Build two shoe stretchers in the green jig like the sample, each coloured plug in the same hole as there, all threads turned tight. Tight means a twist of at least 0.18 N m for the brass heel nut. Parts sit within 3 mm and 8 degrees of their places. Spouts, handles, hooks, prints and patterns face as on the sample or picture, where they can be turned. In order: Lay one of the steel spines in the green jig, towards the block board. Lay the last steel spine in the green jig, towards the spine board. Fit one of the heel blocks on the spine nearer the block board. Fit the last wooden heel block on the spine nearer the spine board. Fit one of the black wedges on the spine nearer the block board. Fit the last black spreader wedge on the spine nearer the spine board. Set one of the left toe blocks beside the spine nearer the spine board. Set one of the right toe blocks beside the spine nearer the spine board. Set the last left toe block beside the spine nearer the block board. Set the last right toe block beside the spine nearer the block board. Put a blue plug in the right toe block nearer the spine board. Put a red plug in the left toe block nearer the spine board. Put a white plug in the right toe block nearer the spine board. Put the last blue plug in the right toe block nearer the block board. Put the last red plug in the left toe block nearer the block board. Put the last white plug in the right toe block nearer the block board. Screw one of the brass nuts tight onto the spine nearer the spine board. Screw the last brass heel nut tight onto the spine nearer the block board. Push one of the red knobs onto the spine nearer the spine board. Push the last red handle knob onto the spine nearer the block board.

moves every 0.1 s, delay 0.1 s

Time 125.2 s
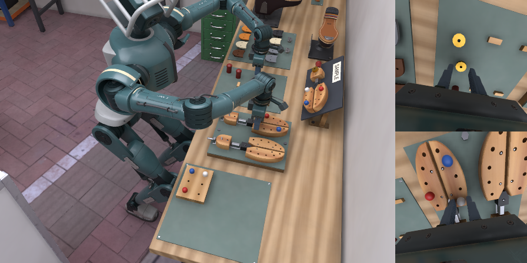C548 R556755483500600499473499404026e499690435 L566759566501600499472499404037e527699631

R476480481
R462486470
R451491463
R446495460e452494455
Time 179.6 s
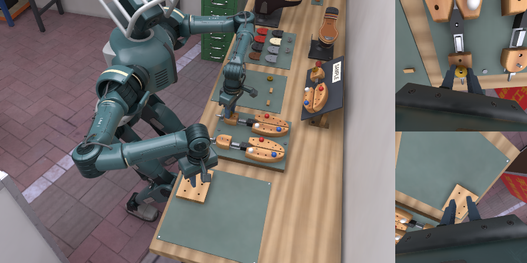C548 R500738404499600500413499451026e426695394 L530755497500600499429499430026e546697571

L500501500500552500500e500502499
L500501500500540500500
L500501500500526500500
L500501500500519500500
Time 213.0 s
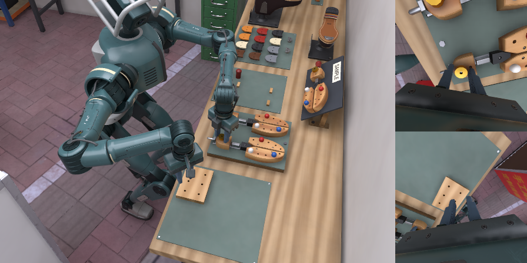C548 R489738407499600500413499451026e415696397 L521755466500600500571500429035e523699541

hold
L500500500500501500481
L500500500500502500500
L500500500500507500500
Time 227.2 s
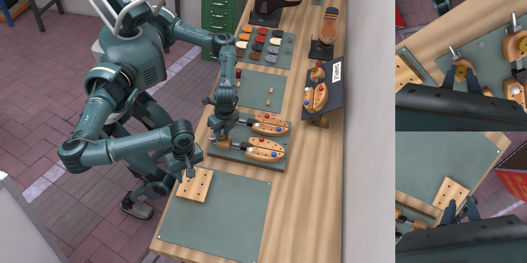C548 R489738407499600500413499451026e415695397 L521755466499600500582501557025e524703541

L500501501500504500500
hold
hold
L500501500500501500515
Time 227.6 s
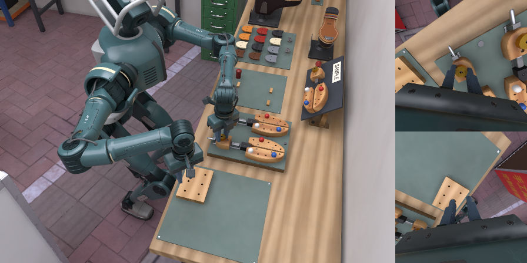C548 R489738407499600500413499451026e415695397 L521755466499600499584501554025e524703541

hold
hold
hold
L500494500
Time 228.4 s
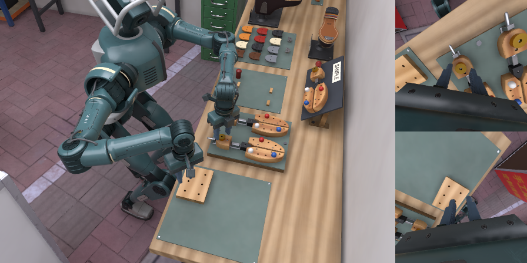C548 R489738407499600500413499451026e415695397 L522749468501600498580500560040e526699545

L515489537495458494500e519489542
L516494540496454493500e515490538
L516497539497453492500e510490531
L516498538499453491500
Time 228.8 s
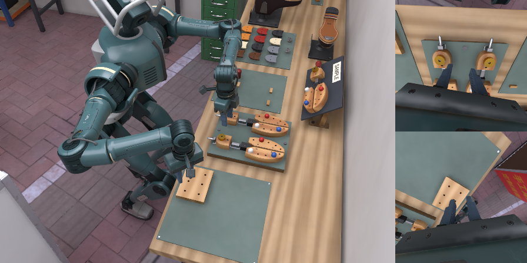C548 R489738408499600500413499451026e415695397 L527745481511599495537501593040e531696558

L515498538500452490500
L514498538502452490500
L512499537503453491500e500487510
L511499537505453492500e496474507
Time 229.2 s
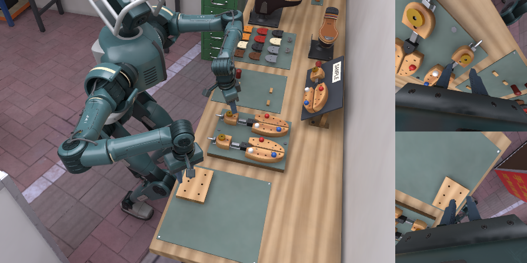C548 R489738407499600500413499451026e415695397 L533744498525597508468501595040e533692568

L510499537506453493500e494471504
L509498537507453494500e493473503
L508499536508453495500e493476502
L507498535509452497500e495485503
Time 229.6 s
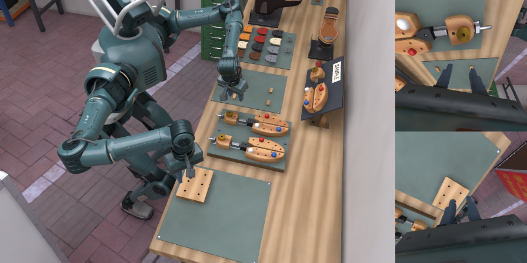C548 R489738407499600500413499451026e415695397 L538744516518592536410500544040e530679570

L506498534509453498500e499495507
L506499534509453500500e500495509
L505499533509453502500e501497513
L504498531509454503500e504505519
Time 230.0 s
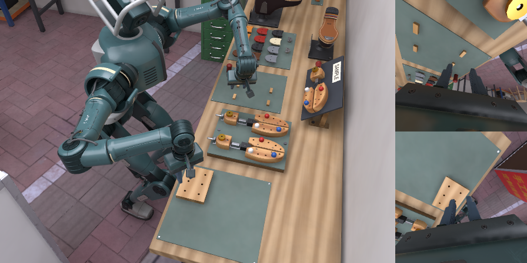C548 R489738407499600500413499451026e415695397 L540744531487585550403500475040e530677575

L504499530508454504500e506510525
L504499530507453506500e505510532
L505499529506453507500e504514539
L506500528505454508500e502516543
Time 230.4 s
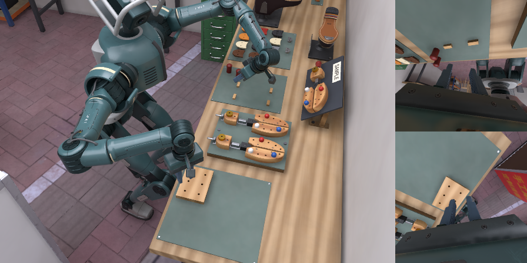C548 R489738407499600500413499451026e415695397 L541743543452578540436500423040e532680584

L508501528503454509500e497514548
L509502529501454509500e493519555
L511503529500454509500e487525561
L513506529499454509500e482527560
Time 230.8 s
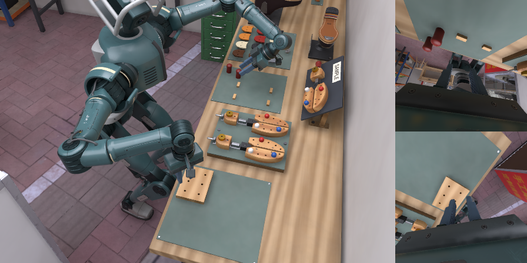C548 R489738407499600500413499451026e415695397 L544743555428569499500499400040e530687605

L515510529498456508500e475525557
L513513524497463506500e476522546
L508514515497474504500e481515531
L504511506498485502500e490510516
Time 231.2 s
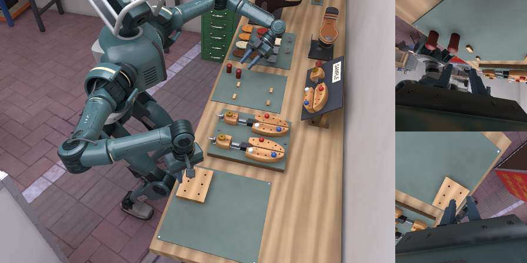C548 R489738408499600500413499451026e415695397 L550748568438559448564500423040e519699631

Le496505506
L500501500
hold
hold
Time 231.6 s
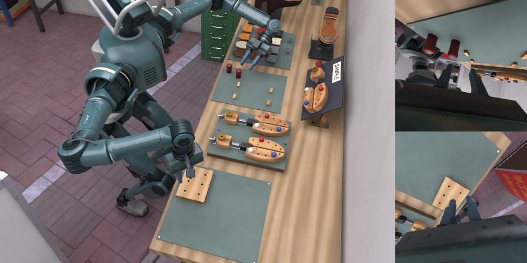C548 R489738407499600500413499451026e415695397 L551750569442557442570500429040e517700632

B496500500
B487500500
B479500500
B479500500
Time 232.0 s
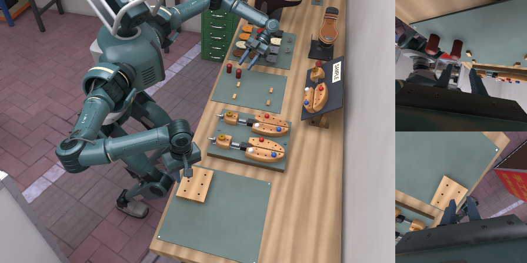C548 R484738409499600500413499451026e411695399 L546750570442557443570500428040e513700634

hold
hold
hold
hold
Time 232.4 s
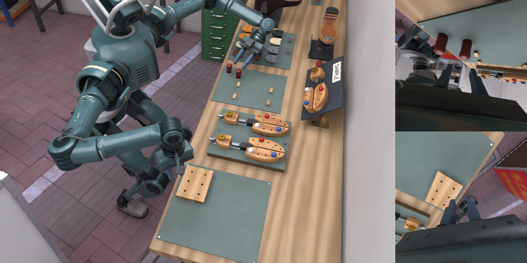C548 R482738410499600500413499451026e408695400 L544750571442557443570500429040e510700635

hold
hold
L500503500
L500508500
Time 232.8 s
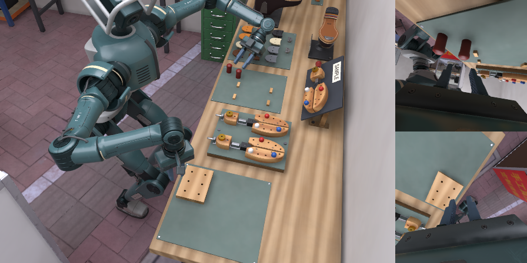C548 R482738410499600500413499451026e408695400 L544750571442557443570500428040e511700635

L500520500
L500529500e504515497
L500530500
L500524500
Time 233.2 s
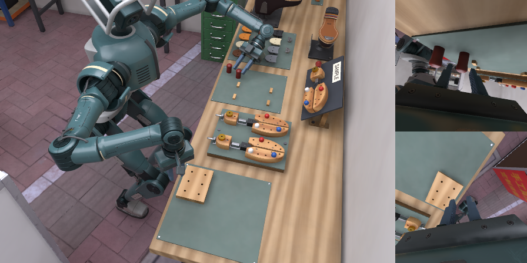C548 R482738410499600500413499451026e408695400 L544759571441557443570500428040e511704634

L500513500
hold
L500500500
hold
L500500500500500500474
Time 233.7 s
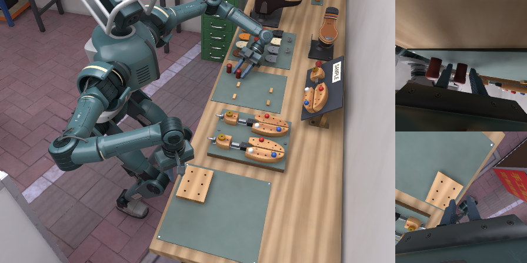C548 R482738410499600500413499451026e408695400 L544764571442557443570500428040e512707633

hold
hold
hold
L500498500
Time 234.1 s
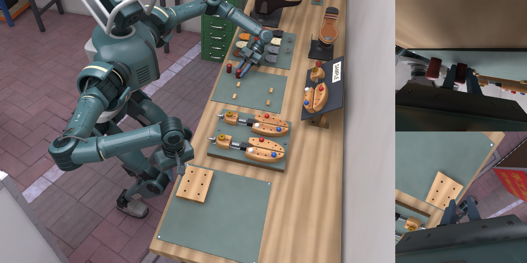C548 R482738410499600500413499451026e408695400 L544764571442557443570500428024e512707633

L500490500
L499480499501501499500
L495467493505506493500
L490459485511512486500
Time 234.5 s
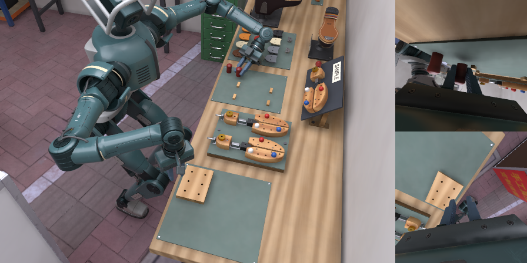C548 R482738410499600500413499451026e408695400 L544760571442558443570500428023e512705634

L483463471514517481500
L477474460515519478500e509469482
L474486454514519474500e512468474
L473493451513520471500
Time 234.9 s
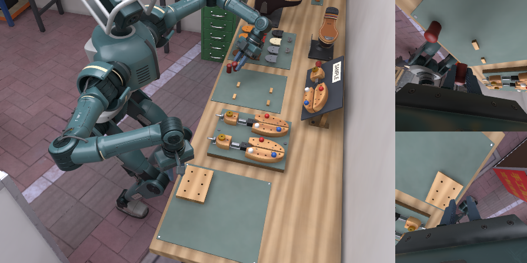C548 R482738410499600500413499451026e408695400 L536744557453584473548499412023e514690628

L473498449511521470500
L475500448509522469500
L476502447506522468500e509467443
L476504446502522468500e503467437
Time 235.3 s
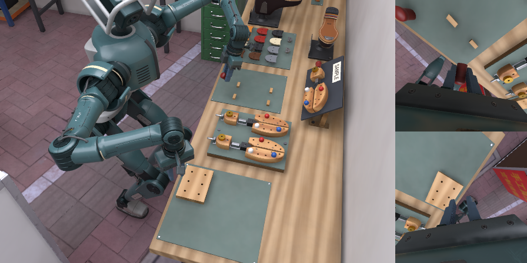C548 R482738410499600500413499451026e408695400 L526743537487599497522500402023e519681612

L476508445500521468500
L477514446498520470500
L480525453496518473500
L485533462495515477500
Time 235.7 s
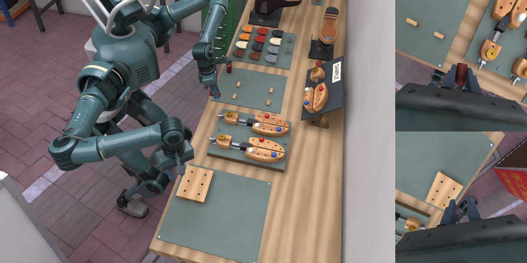C548 R482738410499600500413499451026e408695400 L516747514533594496490500401023e520669583

L491531477496511484500
L497524490497507491500
L500513498498503496500e499505491
hold
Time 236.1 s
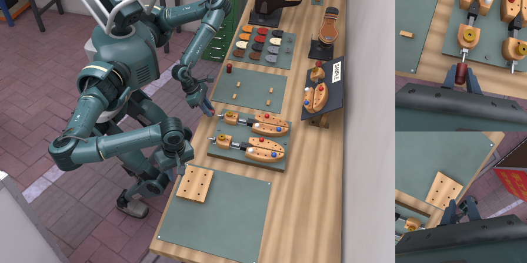C548 R482738410499600500413499451026e408695400 L511759503554583484472499404023e518672563

hold
hold
L501500500
hold
L501500500
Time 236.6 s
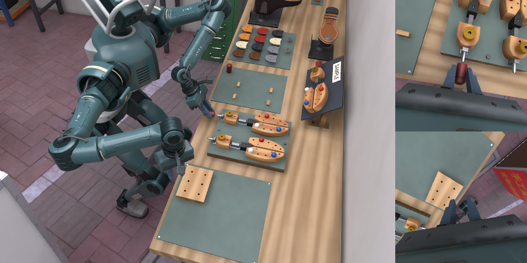C548 R482738410499600500413499451026e408695400 L512760503555582483472499404023e518672562

hold
L501500500
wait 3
L501501500
hold
L503501499
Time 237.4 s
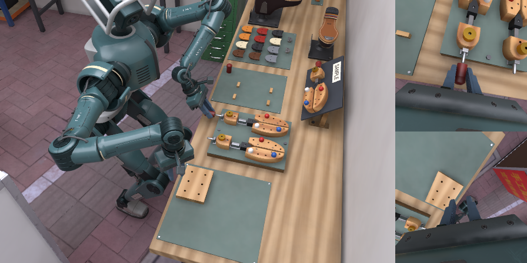C548 R482738410499600500413499451026e408695400 L512761503555582483472499404023e518673562

L504500499
L505500499
L506500498
L507500498
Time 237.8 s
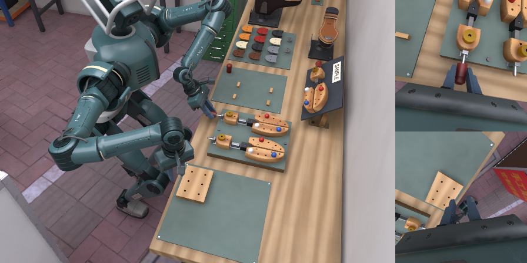C548 R482738410499600500413499451026e408695400 L513761502554582483472499404023e518673563

L509500498
L509501498
L510500498500500499490
L511500497
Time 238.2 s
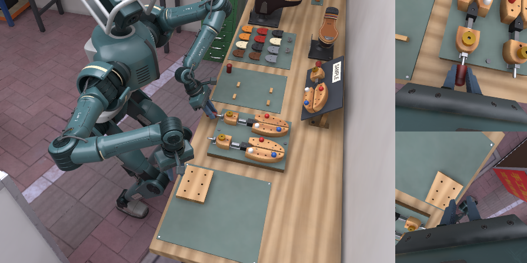C548 R482738410499600500413499451026e408695400 L515761502554583483471499404022e518673563

hold
L500500501500500499500
hold
L499501500
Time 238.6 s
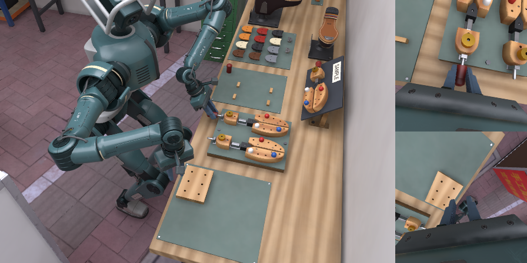C548 R482738410499600500413499451026e408695400 L515761502554583483471499404022e519673564

hold
hold
hold
L500500500500499500514
hold
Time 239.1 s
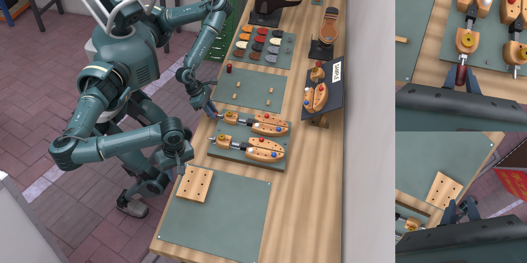C548 R482738410499600500413499451026e408695400 L515761502554582483471499404022e519673564

hold
hold
L497501501501500503500
L492503503503500510500
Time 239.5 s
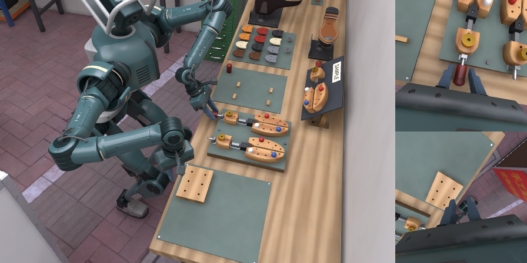C548 R482738410499600500413499451026e408695400 L515761502554583484472500404036e519674564

L485505505507499520500
L478505507510499531500
L476504507510500534500
L480503505508500528500
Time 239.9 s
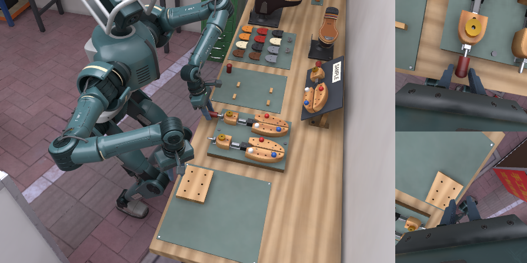C548 R482738410499600500413499451026e408695400 L509762504529595492473500404036e522677569

L486502503505500518500
L493501502503500508500
L498500501501500502500e500499500
L500500500e499497499
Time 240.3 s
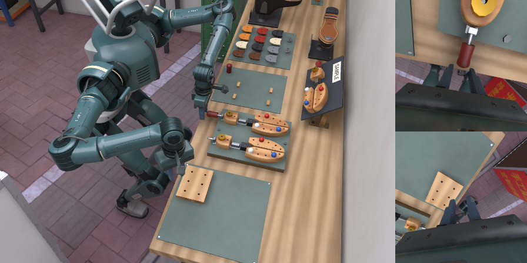C548 R482738410499600500413499451026e408695400 L503763505500600500473500404036e524683573

Le499498499
hold
L500500500500500500464
hold
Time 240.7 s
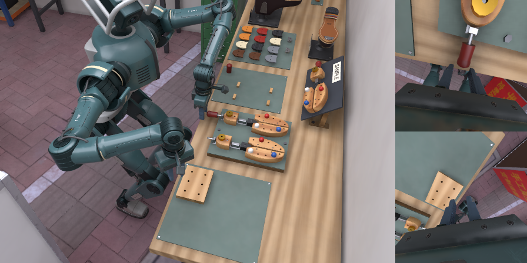C548 R482738410499600500413499451026e408695400 L503763505500600500473500404036e524683572

hold
hold
hold
hold
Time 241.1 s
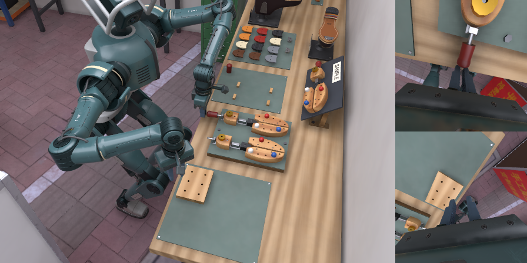C548 R482738410499600500413499451026e408695400 L503763505500600500473500404003e524683572

hold
hold
L502500500
L506500499
L510500497
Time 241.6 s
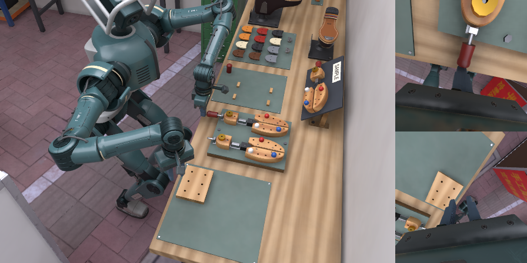C548 R482738410499600500413499451026e408695400 L503763505500600500473500404000e524683573

L512500496
L515500495
L519500495
L520500495
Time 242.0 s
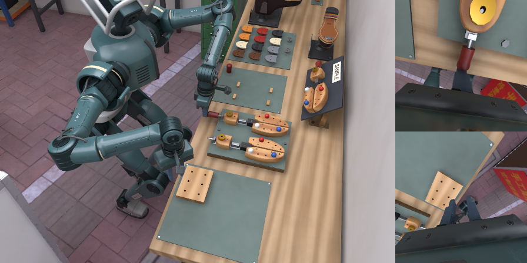C548 R481738410499600500413499451026e408695400 L506763504499600500472500404000e525684573

L521501494
L518501495
L518502496
hold
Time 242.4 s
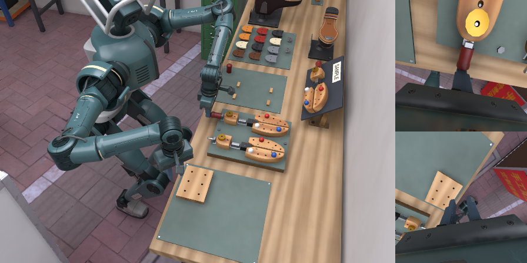C548 R481738410500600500413500451026e408695400 L508763503498600501472500404000e525685573

hold
L512503498
L506503500
L501503502
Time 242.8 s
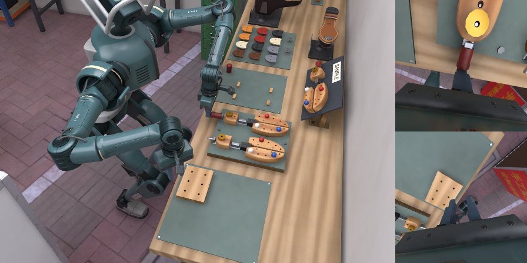C548 R481738410500600500413500451026e408695400 L508763503498600500472500404000e525685573

L496503503
L495502503
hold
hold
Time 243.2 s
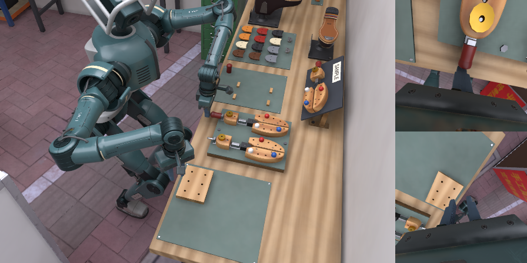C548 R482738410499600500413499451026e408695400 L507763504500600500473500404000e525684573

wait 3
L499499499
hold
L499500500
hold
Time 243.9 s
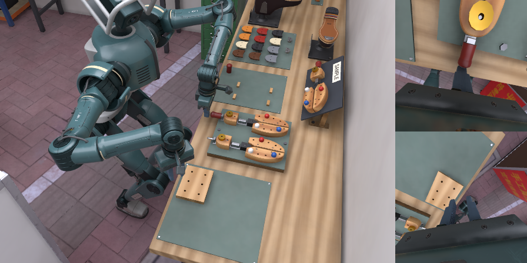C548 R482738410499600500413499451026e408695400 L507763504500600500473500404000e525684573

hold
hold
L499498500500500500540
L499494501500499501500e499494503
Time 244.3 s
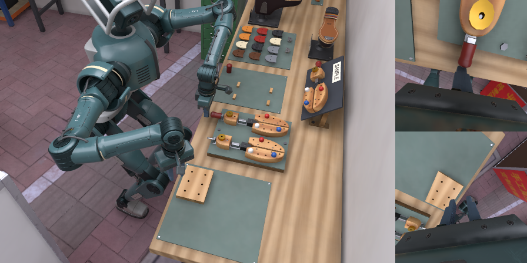C548 R482738410499600500413499451026e408695400 L507763504500600500473500404000e525684573

L501482507501496504500e499490511
L504471516502492508500
L510470532502486512500
L516475547502482516500
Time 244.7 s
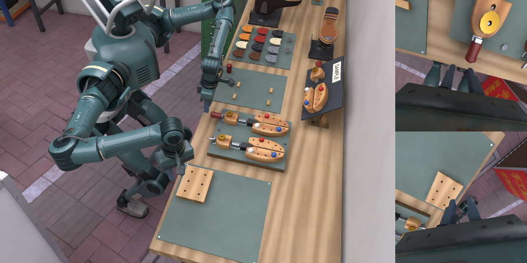C548 R482738410499600500413499451026e408695400 L507754509492600501481499402033e525681578

L518483555502480519500
L518490557501479520500e493515567
L518494557499478521500e486516567
L519496557497477521500
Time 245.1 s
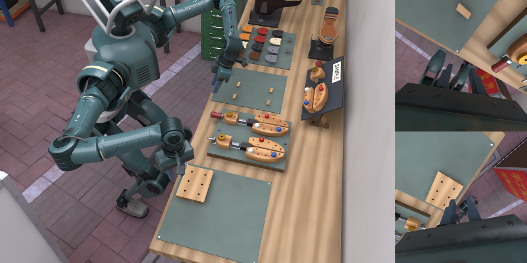C548 R482738410499600500413499451026e408695400 L515747532465594495512499401040e523685605

L520498556495477521500
L521499555494478520500
L522499555493479519500
L522500554492479517500
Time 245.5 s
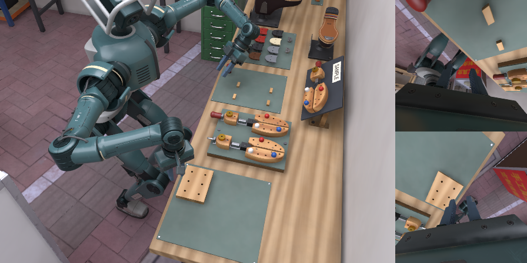C548 R482738410499600500413499451026e408695400 L523746557444578471545499411040e513695631

L521503552491481515500e474513529
L520507547492484512500e480509520
L515509533494489508500
L509511519496494504500
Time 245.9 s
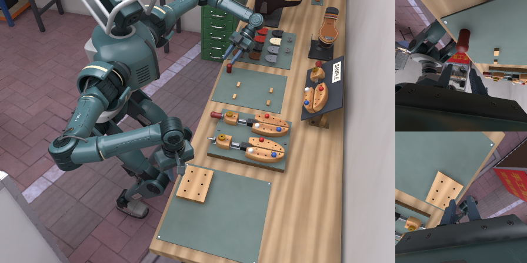C548 R482738410499600500413499451026e408695400 L532748578441560446567499426040e501701644

L503508507499497502500
L501503501
hold
L500500500
hold
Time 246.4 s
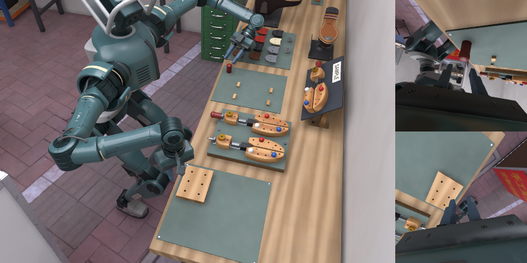C548 R482738410499600500413499451026e408695400 L533750581442557443570500429040e500703645

L500503500
L500508499
L500519499
L500527500
L500527500
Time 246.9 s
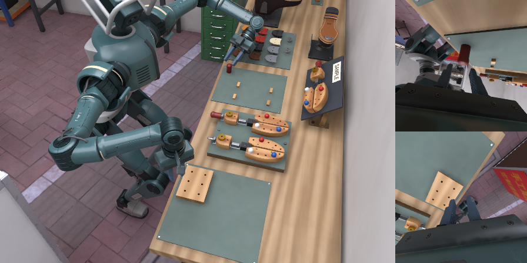C548 R482738410499600500413499451026e408695400 L533756581441557443570500428040e501704644

L500521500
L500512500
hold
hold
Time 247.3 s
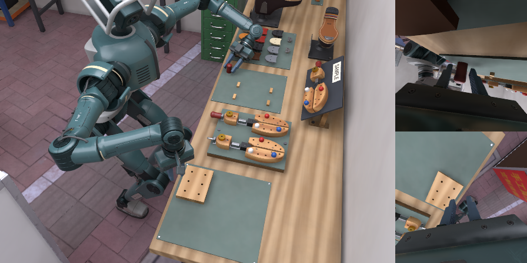C548 R482738410499600500413499451026e408695400 L533764581441557443570500428040e502706643

L500500500
L500500500500500500474
hold
hold
hold
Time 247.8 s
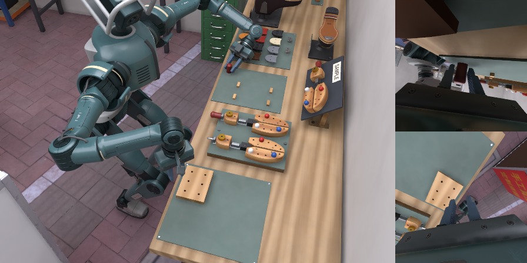C548 R482738410499600500413499451026e408695400 L533764581441557443570500428027e502706643

hold
hold
L500499500
L500491500
L499479499500501499500
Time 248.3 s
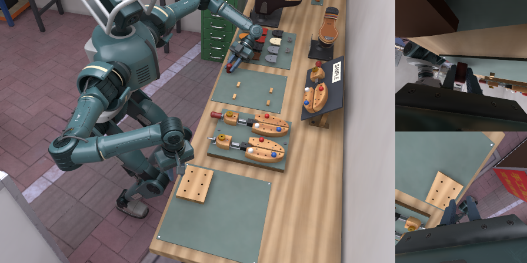C548 R482738410499600500413499451026e408695400 L533763581441557443570500428024e502706643

L496465490504505494500
L492457479508509490500e501481498
L487462463511512486500
L482474450512514484500
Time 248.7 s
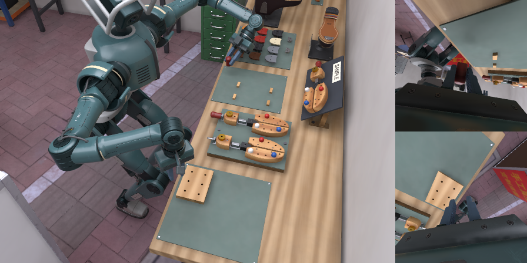C548 R482738410499600500413499451026e408695400 L531748575444568453563499422024e501701644

L480487443512515482500
L480495441511515480500e529475459
L481499440510516478500e529471450
L481501439509516477500e526469442
